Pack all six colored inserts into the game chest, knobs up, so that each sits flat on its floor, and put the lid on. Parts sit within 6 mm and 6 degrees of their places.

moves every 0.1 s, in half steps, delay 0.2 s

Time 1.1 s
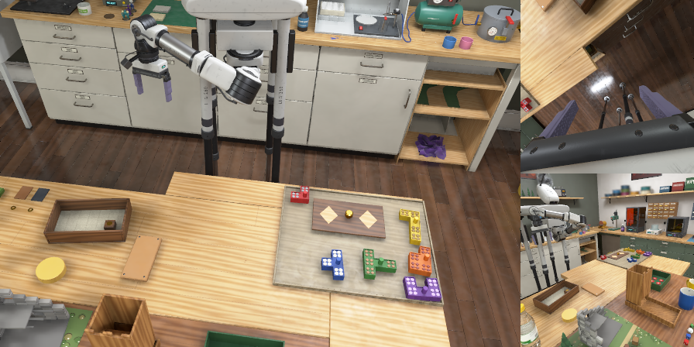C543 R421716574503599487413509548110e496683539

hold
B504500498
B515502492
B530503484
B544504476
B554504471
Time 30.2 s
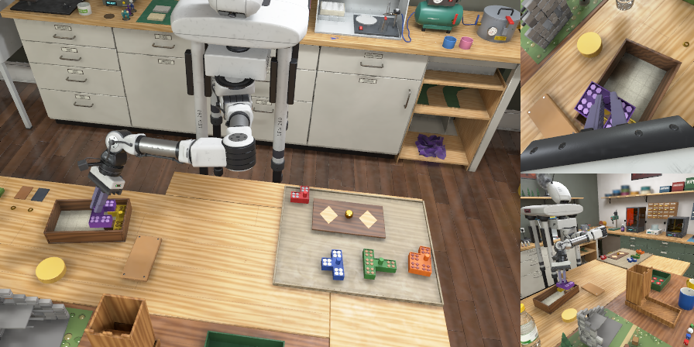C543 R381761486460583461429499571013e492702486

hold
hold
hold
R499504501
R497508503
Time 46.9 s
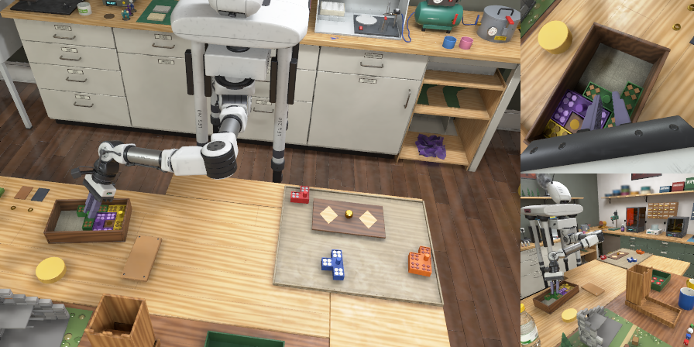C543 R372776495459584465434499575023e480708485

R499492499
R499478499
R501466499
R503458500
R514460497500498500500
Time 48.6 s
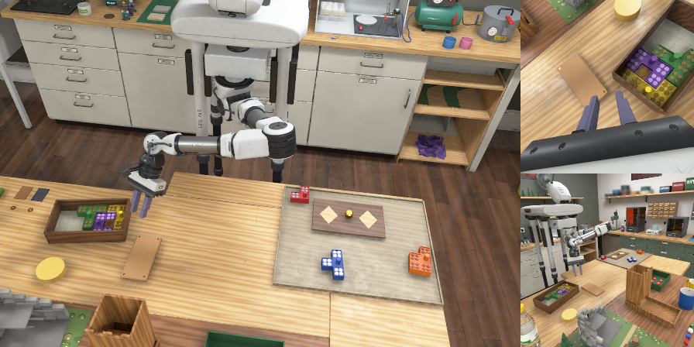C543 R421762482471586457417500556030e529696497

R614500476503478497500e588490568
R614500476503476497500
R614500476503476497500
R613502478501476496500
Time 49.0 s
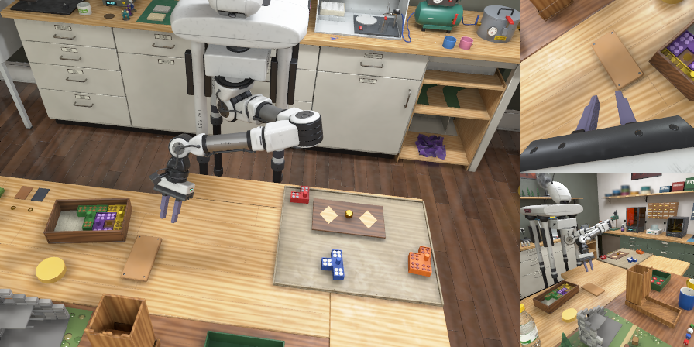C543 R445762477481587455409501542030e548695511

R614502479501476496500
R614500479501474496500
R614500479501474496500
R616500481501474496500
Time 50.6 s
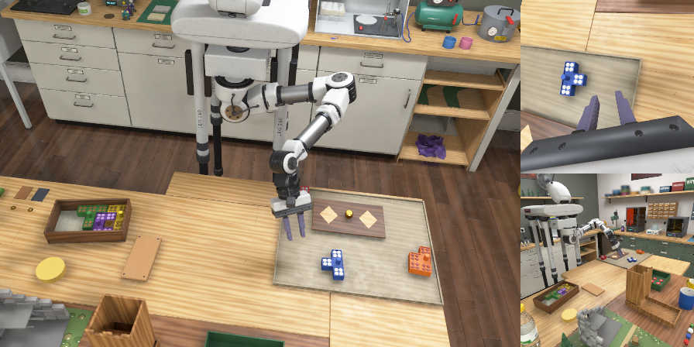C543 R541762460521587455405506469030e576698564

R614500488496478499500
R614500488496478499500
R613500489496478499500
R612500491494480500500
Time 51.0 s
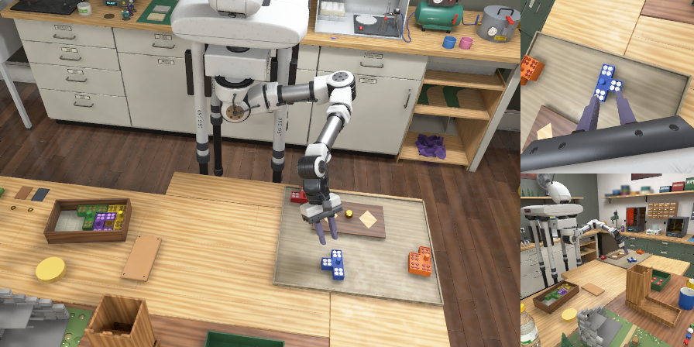C543 R565762457528585456411506454030e577701568

R613500492494480500500
R614500491496480499500
R613500492496482499500
R613500492496484499500
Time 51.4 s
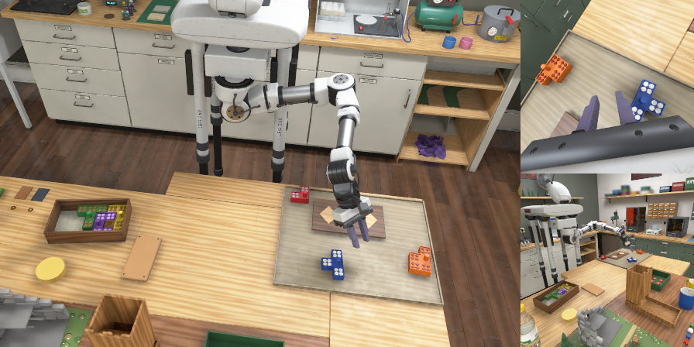C543 R589762455535584458419504441030e577705569

R612502494496484501500
R610504492496484501500
R609504494497486500500
R597506494497488500500
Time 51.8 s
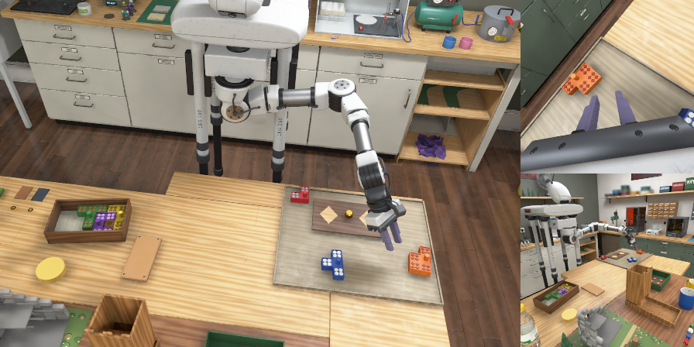C543 R613763453539583461427501431030e578709565

R583508494499490501500
R561512495500492500500
R537514496499496499500
R518510498
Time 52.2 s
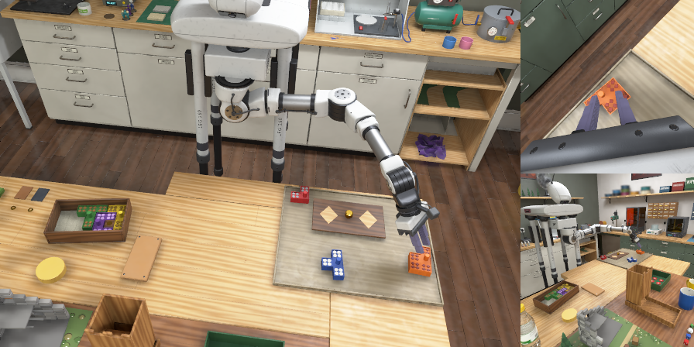C543 R633764451541583463433500425030e577713557

hold
hold
hold
hold
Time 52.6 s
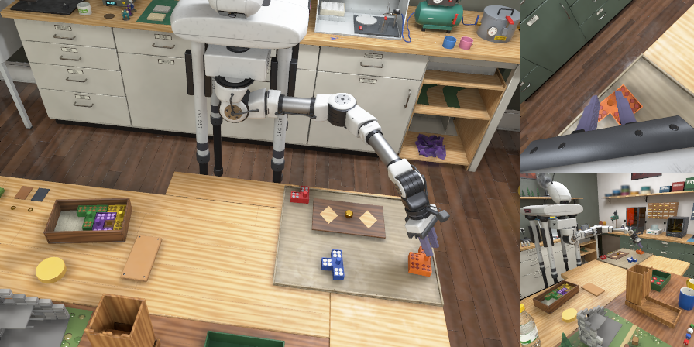C543 R637766451542583463434500425030e577714557

hold
R497512500
R494522500
R494532500
R496534501
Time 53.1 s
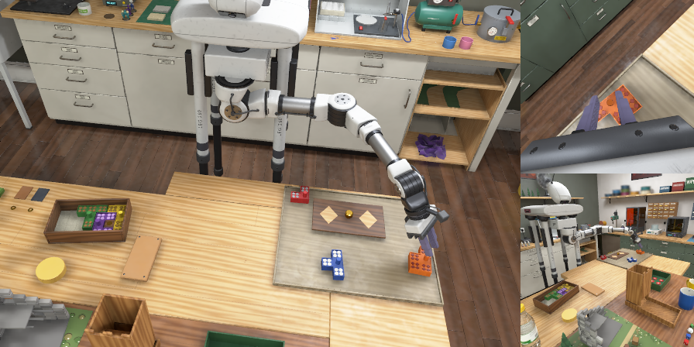C543 R636768451542583463434500425030e577715557

R499530501
R500522500
R500512500
hold
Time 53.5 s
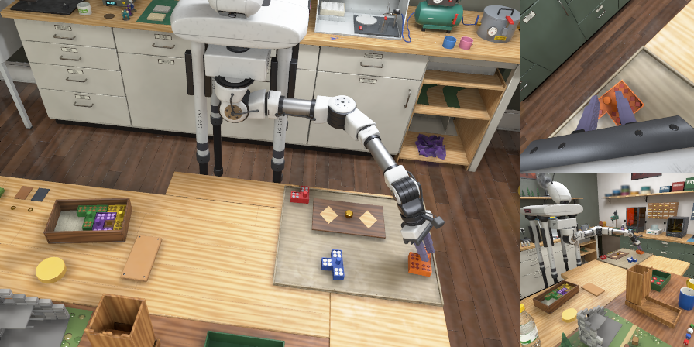C543 R636774451542583463434500425030e577718557

hold
R500500500500500500470
hold
hold
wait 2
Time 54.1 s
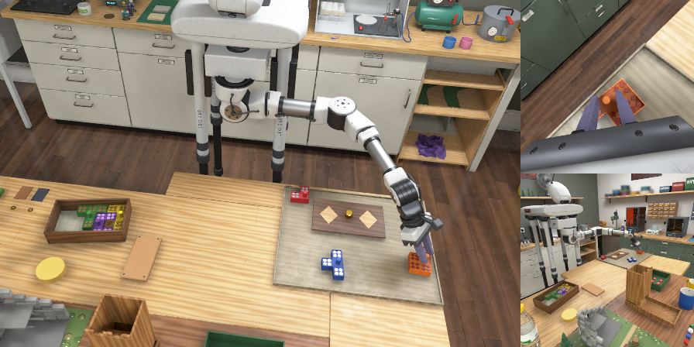C543 R636775451542583463434500425030e577718557

hold
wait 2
R500486500
R499470499
R497454500
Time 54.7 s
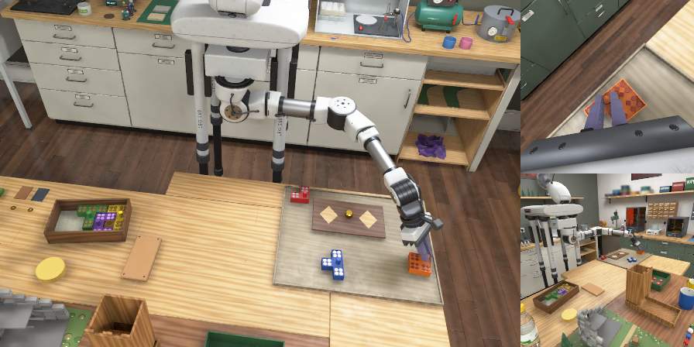C543 R636775451542583463434500425013e577718557

R489448500
R470448499500502500500
R446454501500504500500
R419464500500508500500
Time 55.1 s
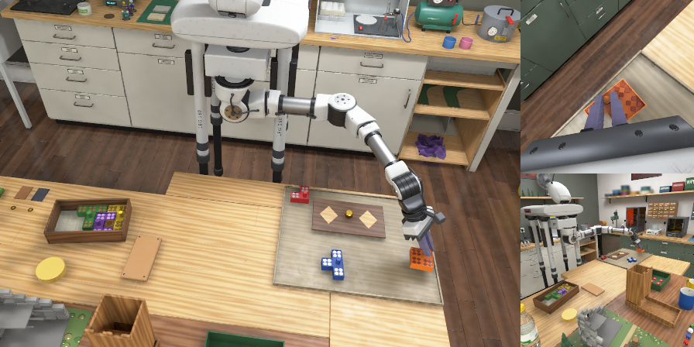C543 R634765451542583463434500425013e577712558

R400474501500510500500
R391484501501510501500e498466528
R387490502501512501500
R386494504501512501500
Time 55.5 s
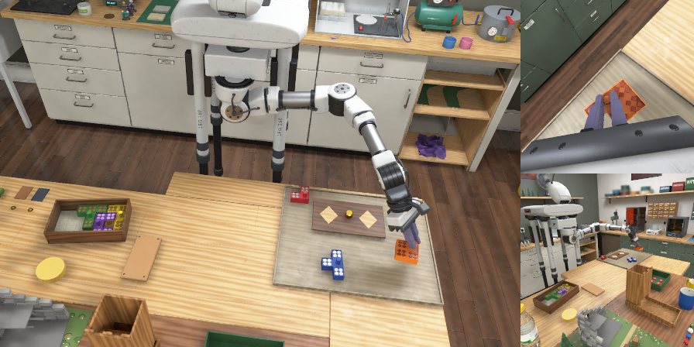C543 R616759452540582460430500429013e577706565

R386498504499512501500
R386500504499514501500
R386500504500516500500
R386500504501516501500
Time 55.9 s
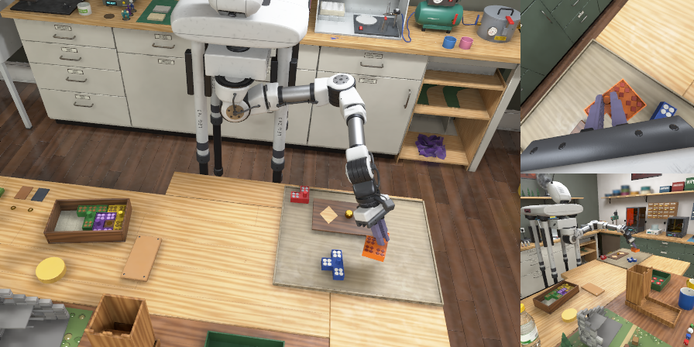C543 R592758453537583457424500435013e577702569

R384500505501514501500
R384500505499516501500
R384500505499516501500
R386500509501516501500
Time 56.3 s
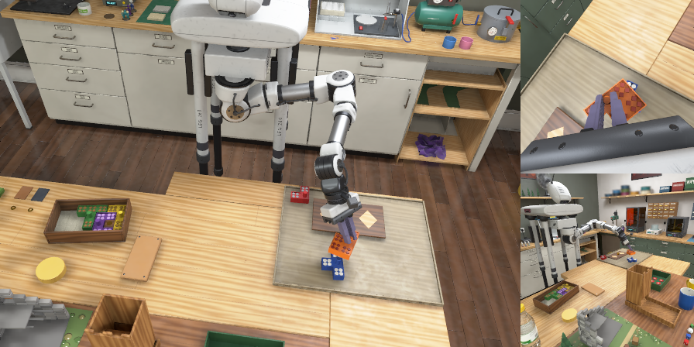C543 R568758454532583454417500444013e576699567

R386498509501516501500
R384500508500518500500e491486466
R386500509500518500500e489484462
R386498509500518500500
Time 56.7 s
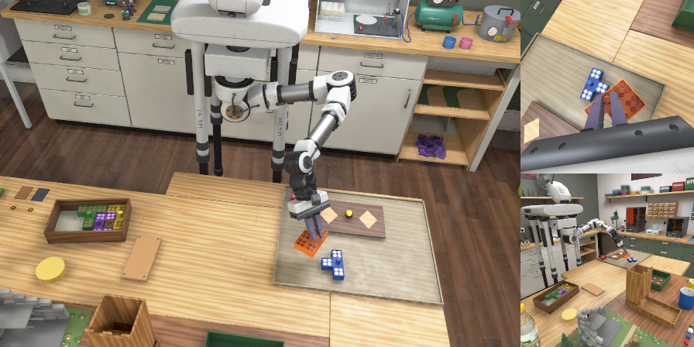C543 R544758456526583450411500454013e575697562

R384498511500518500500
R386500512500518500500
R384500514500518503500
R384500514500518503500
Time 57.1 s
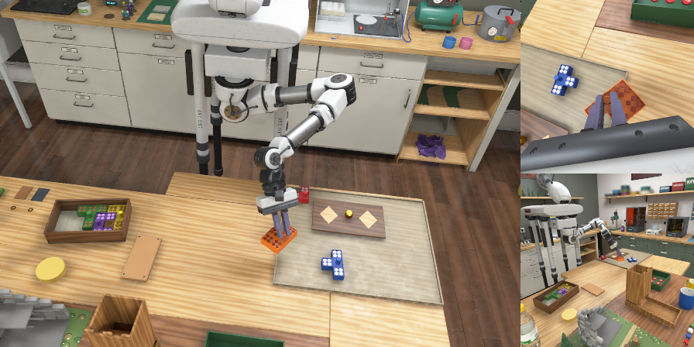C543 R519758459519583447406500466013e572695551

R384500514500518500500
R386500515500518500500e460486423
R384500516500518500500e456484422
R386500518500518500500
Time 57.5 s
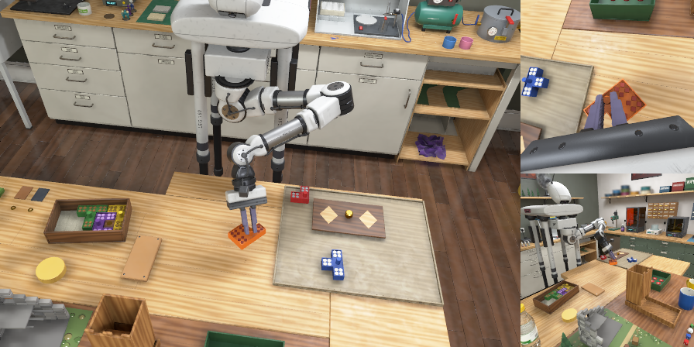C543 R495758462512583445402500478013e565693536

R386500518500520500500
R386500518501520501500e447532413
R386498518501518501500e437536412
R384500519499518501500
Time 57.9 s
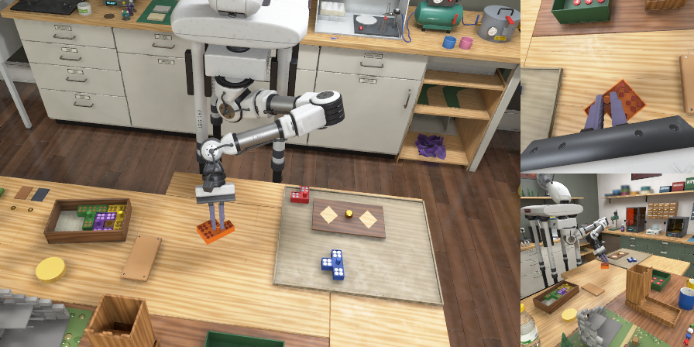C543 R471758466505583444400500492013e554694518

R386500521499518501500
R387500522500518500500
R387500522500516500500
R386500524500516500500
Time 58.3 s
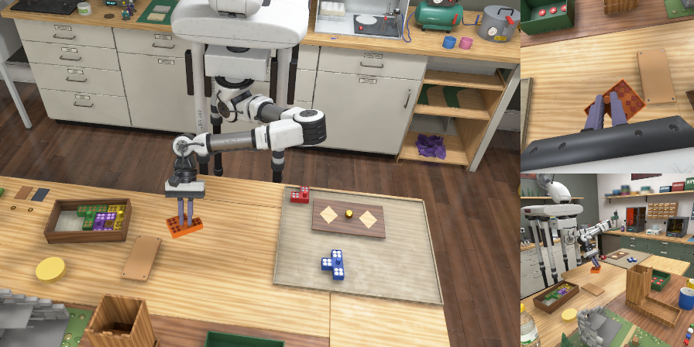C543 R448758471497583444400499505013e537696502

R386498524499516501500
R386498524500516503500
R387500525501516501500
R389500526500516500500
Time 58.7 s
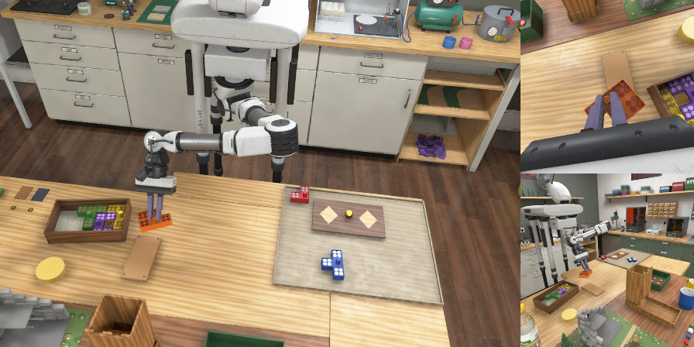C543 R424758476490583444401500516013e515696492

R389500526499516501500
R387498528499514501500
R387500528500514500500
R389500529500514500500
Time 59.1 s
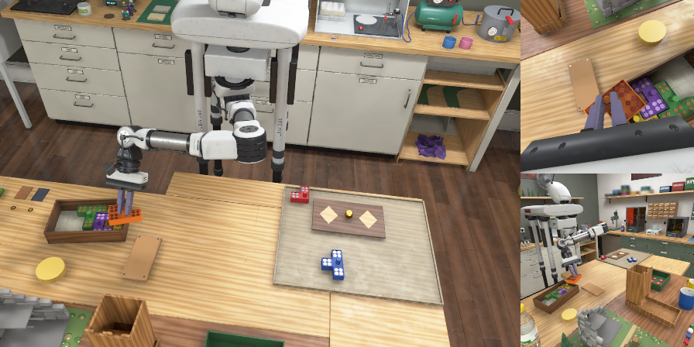C543 R400758481484583446404499527013e493697487

R390502528501514501500
R392504529500512503500
R394506529499510501500
R409506526499510501500
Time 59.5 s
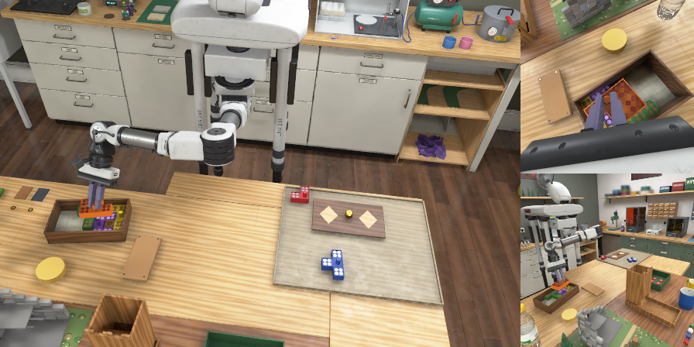C543 R377758488479583448407499536013e471699488

R427508521500508500500
R452512512
R472512506
R489508503499502501500
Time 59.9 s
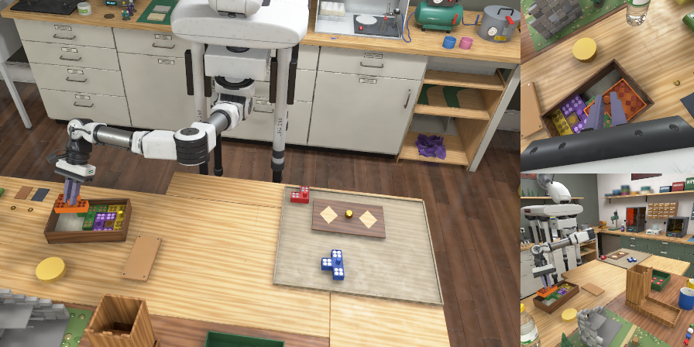C543 R359760493476583450409500542013e457702492

hold
hold
hold
hold
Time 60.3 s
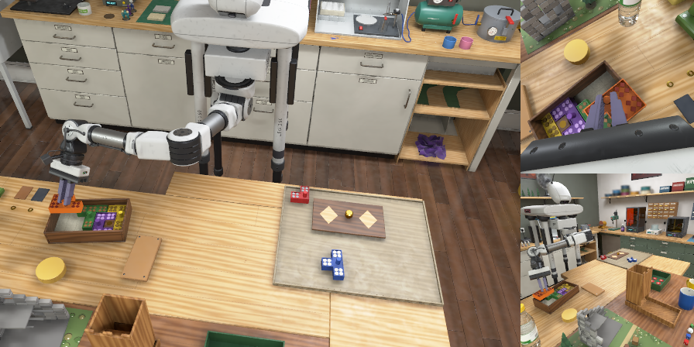C543 R357761494475583449409499543013e456703492

R501504499
R501508499
R500514500
R500518500
R500528500
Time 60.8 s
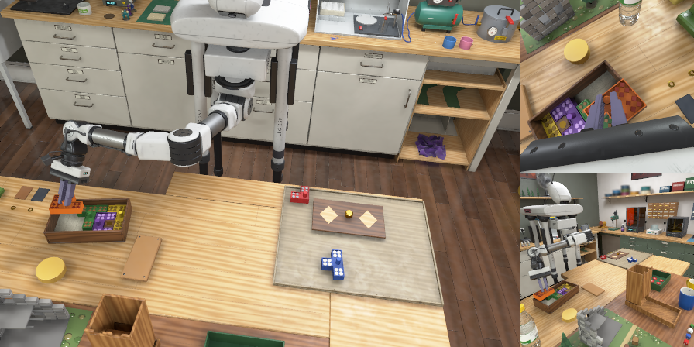C543 R357762493476583449409499542013e456703492

R500538500
R497534500
R499526501
R499526501
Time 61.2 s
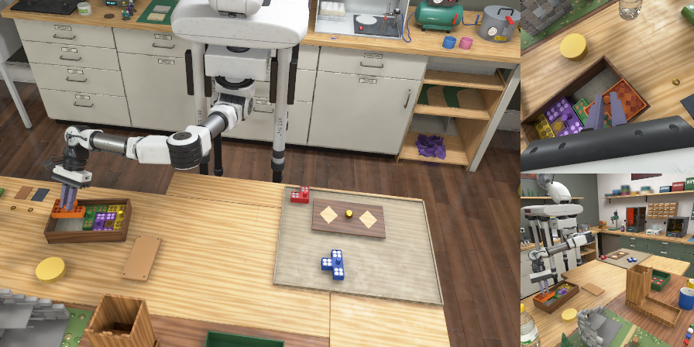C543 R357769493476583449409499542013e455707491

R499530501
R499522501
R499514504
R497508503
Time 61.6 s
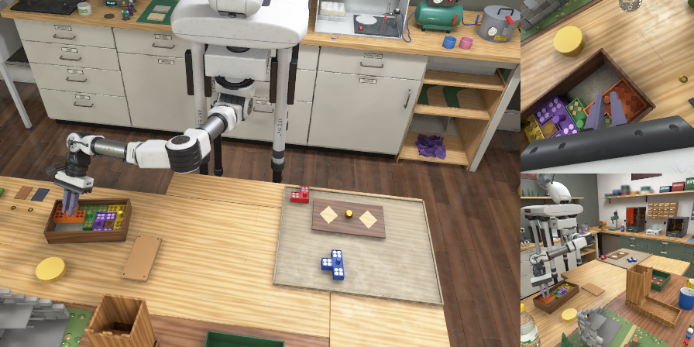C543 R357774493476583449409499542013e454709491

R499506501
hold
hold
hold
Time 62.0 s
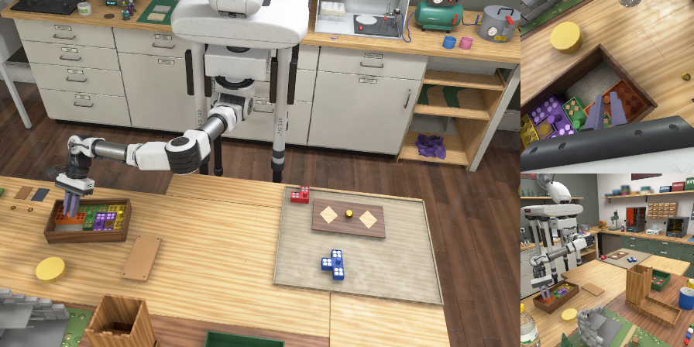C543 R357776494475583449409499542013e454710491

R499502499500500500510
Re499492501
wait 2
R500502500
hold
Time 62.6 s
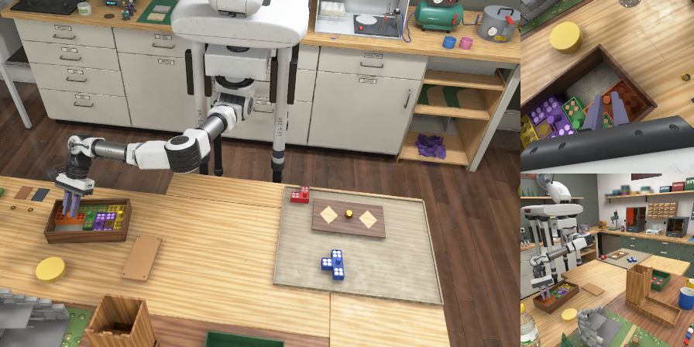C543 R357776494475583449409499542023e454709491

R501492501
R500480500
R501468499
R501462499
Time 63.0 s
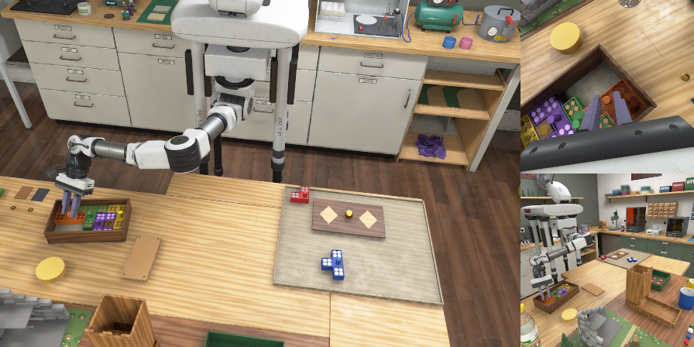C543 R357774494476583449409499542023e454708492

R511462491500498500500
R528470480503494500500
R532480478e534498488
R518492487e522520488
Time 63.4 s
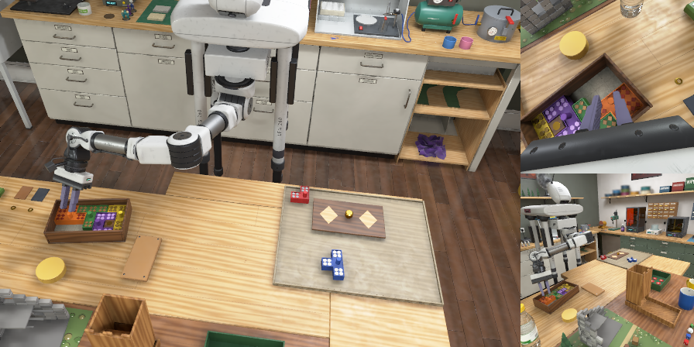C543 R359767492476583449409499541023e458704491

Re504534493
R503500497500498500507e504538493
R532494481503494500500e534512488
R566488458506488503500e566492483
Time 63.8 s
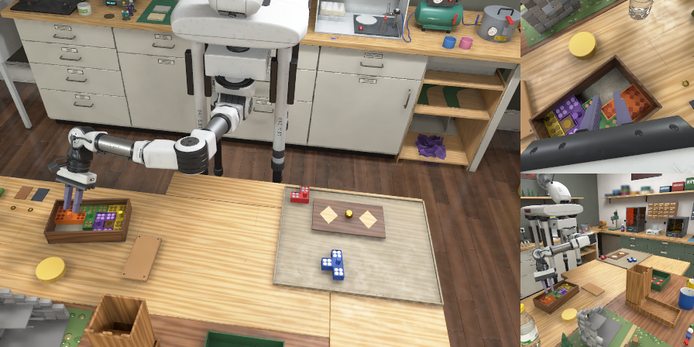C543 R362766490477583450408498540023e461710489

R589486444509484505500
R595492444510482507500
R599496446510482507500
R601496450510480510500
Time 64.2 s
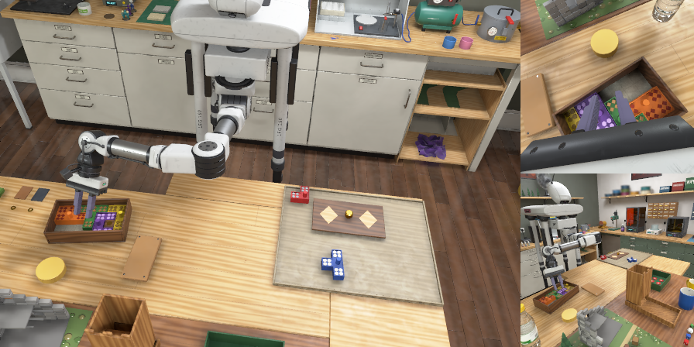C543 R378763480479585452405493530030e478709485

R602498454509478511500
R602500457509476511500
R605502460510474513500
R607500464510472513500
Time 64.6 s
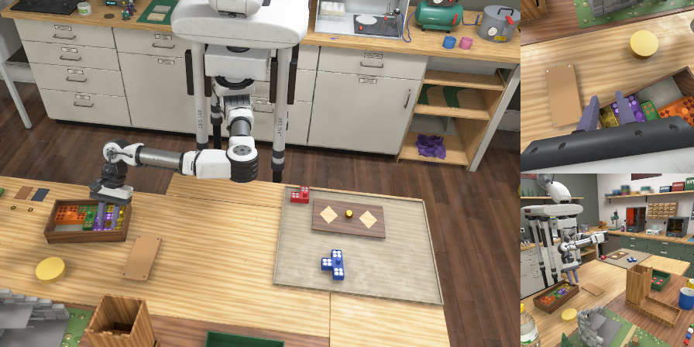C543 R400763470480587455402484514030e502712485

R608500468509472514500
R608500474507470513500
R610500478506468514500
R613500484504466513500
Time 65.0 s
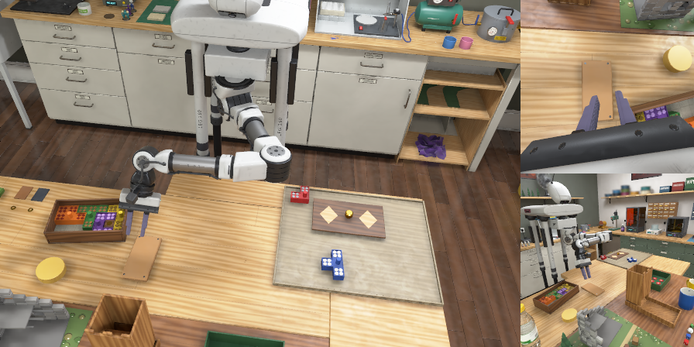C543 R419763463480588456403475495030e519715489

R614502491503464511500
R614500496504464510500
R612500502506464508500
R612500508504462507500
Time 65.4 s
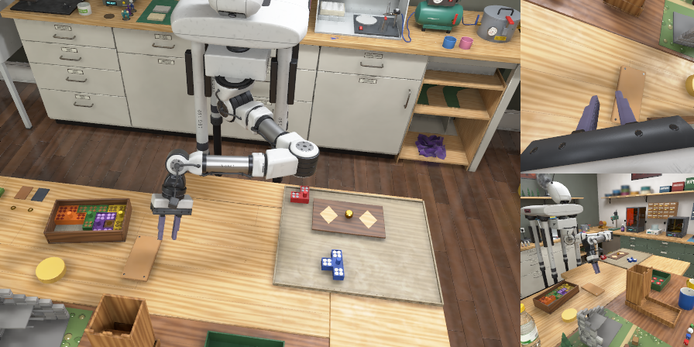C543 R446763460483587454412466468030e545720503

R611502515503462506500
R609500522504462504500
R607500528506462503500
R605500532506460500500
